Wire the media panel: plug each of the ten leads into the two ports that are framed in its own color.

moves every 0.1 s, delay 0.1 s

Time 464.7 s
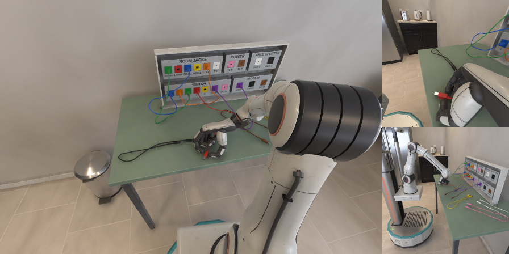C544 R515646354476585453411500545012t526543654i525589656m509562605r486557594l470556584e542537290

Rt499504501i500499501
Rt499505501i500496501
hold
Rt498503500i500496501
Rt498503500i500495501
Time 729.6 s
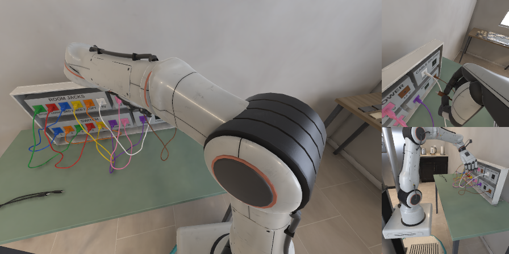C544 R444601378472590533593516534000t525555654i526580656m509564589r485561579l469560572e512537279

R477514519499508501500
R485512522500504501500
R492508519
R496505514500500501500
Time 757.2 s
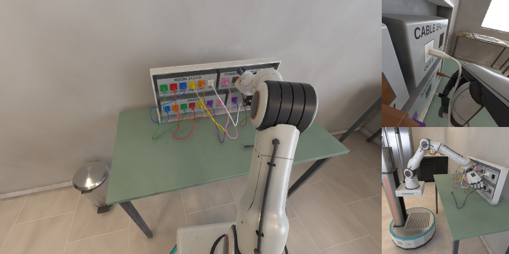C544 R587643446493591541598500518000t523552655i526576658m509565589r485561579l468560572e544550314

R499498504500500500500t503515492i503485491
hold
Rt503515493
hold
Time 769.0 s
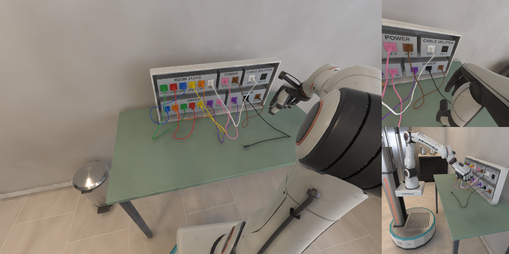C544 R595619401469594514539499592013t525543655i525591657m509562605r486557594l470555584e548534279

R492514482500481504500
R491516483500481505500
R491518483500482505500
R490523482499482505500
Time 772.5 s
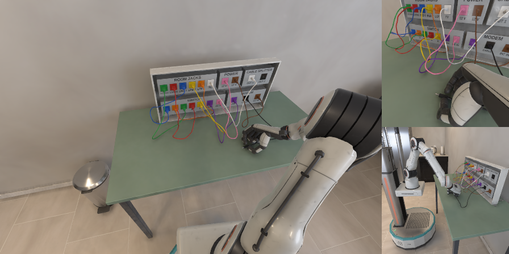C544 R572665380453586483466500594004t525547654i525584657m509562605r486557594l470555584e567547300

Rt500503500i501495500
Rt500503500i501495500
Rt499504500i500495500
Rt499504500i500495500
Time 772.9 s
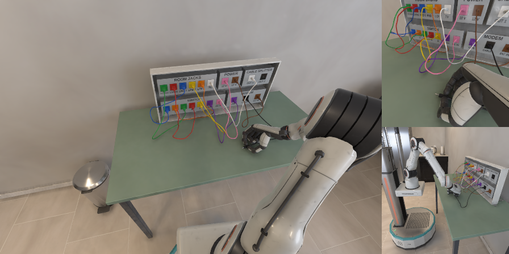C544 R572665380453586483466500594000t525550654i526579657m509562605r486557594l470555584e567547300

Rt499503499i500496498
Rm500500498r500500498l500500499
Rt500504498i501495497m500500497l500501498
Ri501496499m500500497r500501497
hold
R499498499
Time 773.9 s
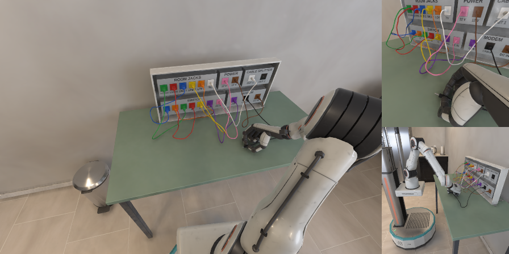C544 R572663380453586483466500594000t525551654i526577657m509562601r486558590l469556582e566546298

R500478499t501507497i501494497m500500496r500501497l501500497
R500476499t501508497i501493496r500501497l501501497
R500476499m500500497r499501497l500501498
R499480500t501509497i502492496m500500498l500501498
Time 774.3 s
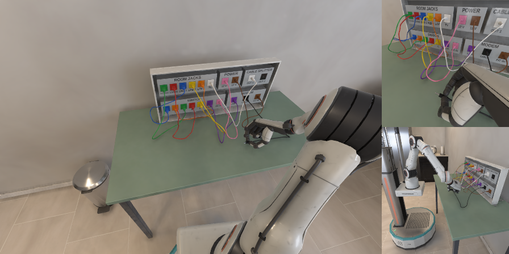C544 R572654380453587483466500594000t525552655i526577657m509562597r486558586l470557578e563543294

R499485500t501509496i502491495m500500497r499501498
R499492499t501510495r500501498l500500498
R500496499i501490494m500501498r500501498
hold
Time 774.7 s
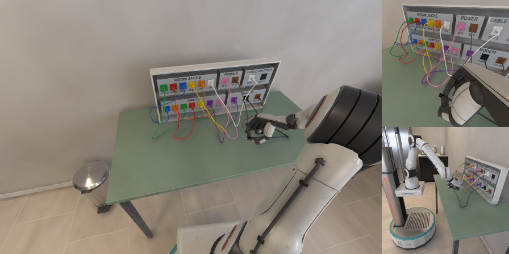C544 R572648380453587483466500594000t525552655i527577657m509562594r486559584l469558576e562542293

Rt501511495i502489494m500501498r500501498l501501499
Rt502512494m500500498l501501498
Rt502513494i503488493m500500498r500501498
R499500500
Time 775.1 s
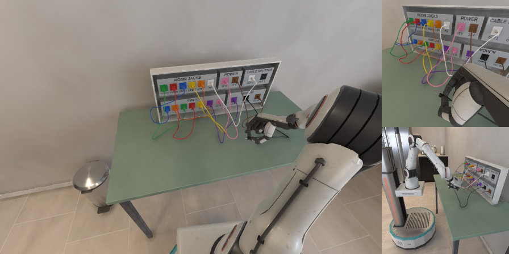C544 R572648380453586483466500594000t525552655i526577657m510563592r486560582l469559574e562542293

Rt502513493i503487492m500501498r500501498l500501499
hold
hold
hold
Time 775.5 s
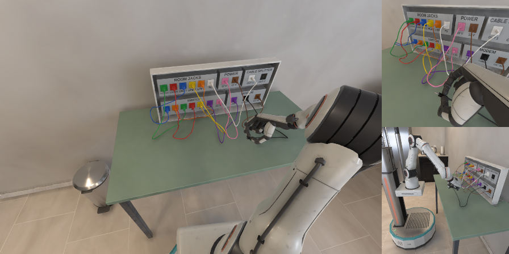C544 R572648381453586483466500594000t525553655i531576657m509564590r486561580l469560573e562542293

hold
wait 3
R503490502500504499500
R506479505500508497500
R508471508500512496500t503515492i499486491m500500499l500500499
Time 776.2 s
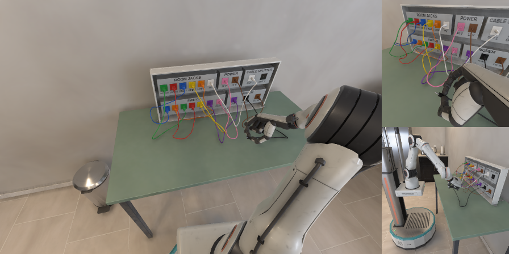C544 R573647381453587484468500595000t525553655i531576657m509564590r486561580l469560573e561541292

R509469510499514496500t503517491i499483490
R511471511499514495500t504520489i498481488
R512473513499515495500t505521488i497481488l501500500
R512477515499515496500t506522488i502480487m500500501
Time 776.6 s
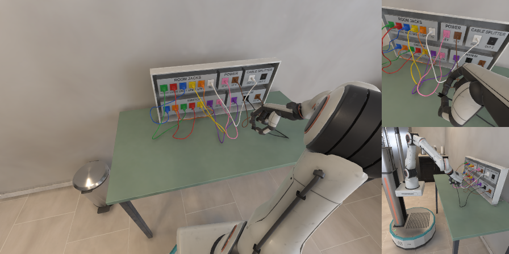C544 R578633387456590493491503600000t524553655i527576657m510564589r486561580l468560572e553537284

R513480516498515496500t505522487r499500501l501499501
R514482517498515496500t505523487m500499502
R514483517498515496500t505523486i505479486l501499501
R513484517498515496500t505524486
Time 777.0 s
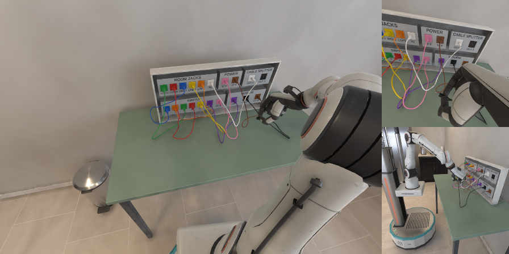C544 R584625395460592500514506599000t525553655i526576657m510563590r485561581l469559573e551536282

R513484518498515496500
R513485518498515497500t505525485i505478485
R513486517498515497500
R513486517498515497500t505526484i505477484m500501499
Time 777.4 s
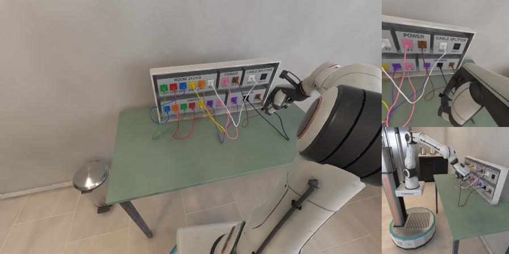C544 R590618403464593505536509593000t525553655i526576657m510563591r485561581l469558573e550536283

R512486517499515497500
R512489516499515497500t506527483i506476483r500500499l500501500
R511490515500516498500
R510492515501516498500
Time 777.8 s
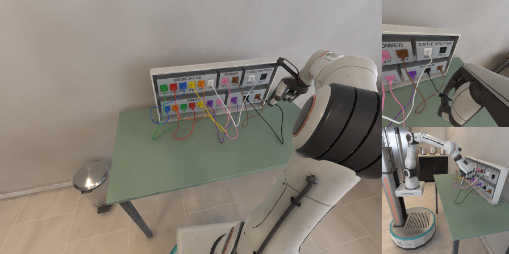C544 R595614410468594510554510583000t525553655i526576657m510564590r485561581l469559573e549536285

R509493515502516498500
R508494514502515499500
R508494513501515499500
R508494514501516498500
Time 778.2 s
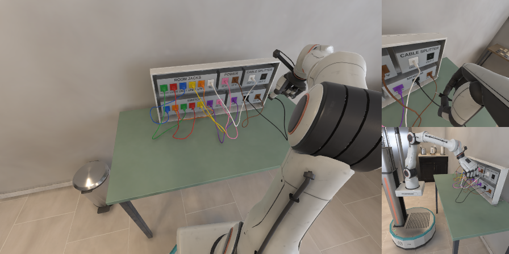C544 R600610417472594519573508568000t525553655i526576657m510564590r485561580l469559573e549537287

R507495515502516498500
R507495517502515498500
R507495520502515498500
R505496526502515498500
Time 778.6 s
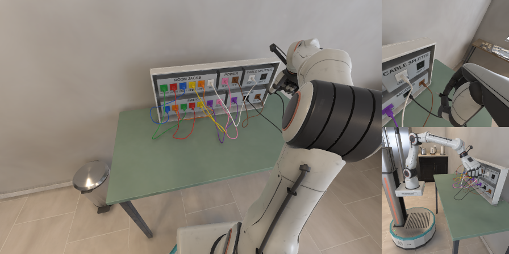C544 R604608426480594528588505547000t525553655i526576657m510564590r485561580l469559573e549539294

R503498530503514498500
R502500529503512498500
R501501526502509498500
R500500521502507499500
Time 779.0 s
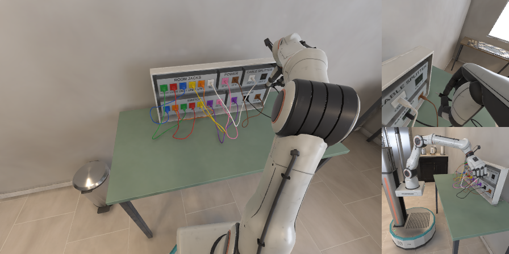C544 R606607439488593534596502530000t525553655i526576657m510564590r485561580l469559573e550545305

R499500515501505499500
R499499507501503499500
R499499502t505526484i505476484m500500499r500501498l500500499
Rt505523487i504480488m500501497l500501498
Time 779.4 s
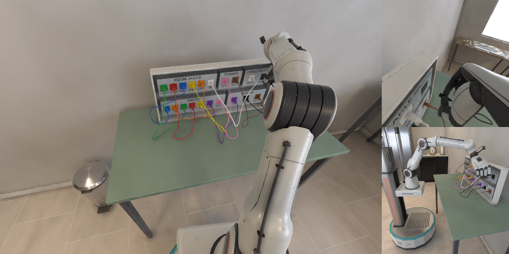C544 R606608445491593536597500523000t525553655i526576657m510564590r485561580l469559573e550548310

Rt504518490i503484491m500501496r500501497l500501497
Rt504514492i502488493r500502498
Rm499500500r500501499l501500500
Rm500499502r500500501
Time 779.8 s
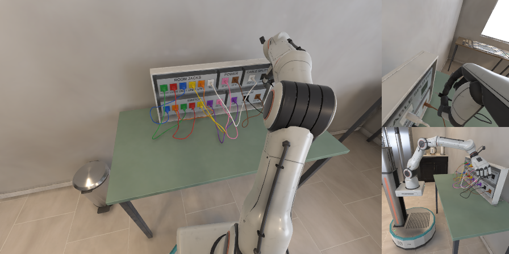C544 R606608445491593536597500523000t526552655i528576657m510565586r486562577l468560570e550548310

hold
R499500505
R498502514499501500500
R497503517498501499500
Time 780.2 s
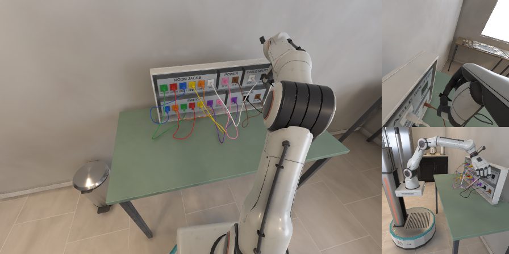C544 R606608447491593536597500523000t528552655i526576657m510564588r486562579l468560571e551550313

R497501516t501516492i503487493m500500501l501499501
R497498510500500500500t501518490i503485491
Rt501515492i502487493
hold
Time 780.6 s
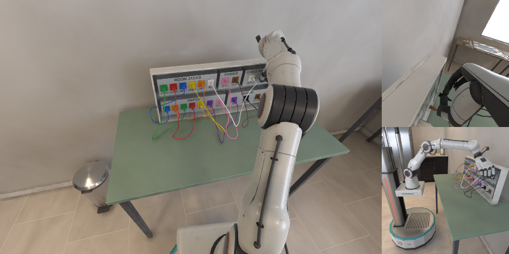C544 R605609452492594534597500522000t528552655i530576658m510564589r486562579l469559572e551554318

Rt501514493
Rt501514492i502488493
hold
hold
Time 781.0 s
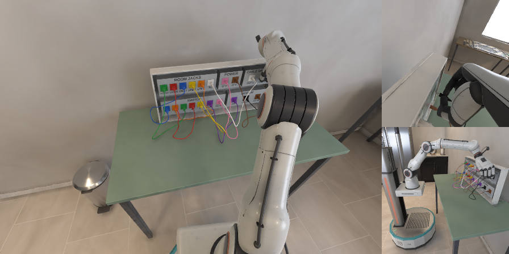C544 R605609452492593535597500522000t527552655i526576657m510564589r486562579l469559572e551554318

R499498500
R498497501
R498497502
R499498503
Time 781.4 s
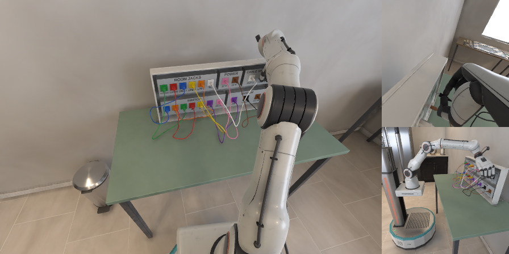C544 R604608453492593535597500523000t527552655i526576657m510564589r486562579l469559572e551555319

R499499503
R499499502
R499499501
hold
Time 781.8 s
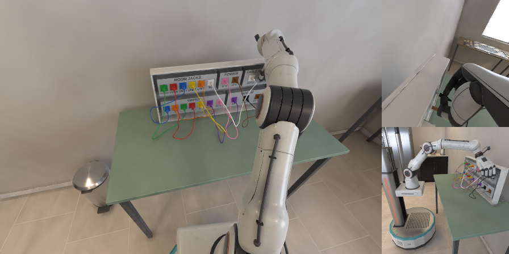C544 R604608454492593535597500522000t527552655i526576657m510564589r486562579l469559572e551556320

hold
Rt501517490i503486491
Rt501518490i503484491
R500498500t502521487i504481488
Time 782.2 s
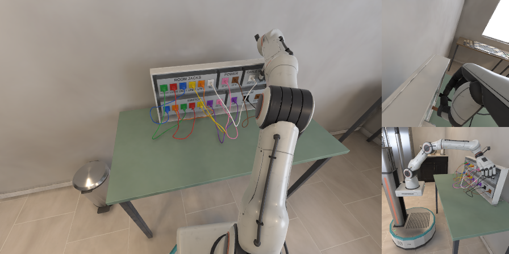C544 R604608455492593535597500522000t527552655i526576657m510564589r486562579l469559572e551556320

R500497501t502524486i504478486
R499495502t503526484i503475483
R499494503t504528482i505474481
R500494504
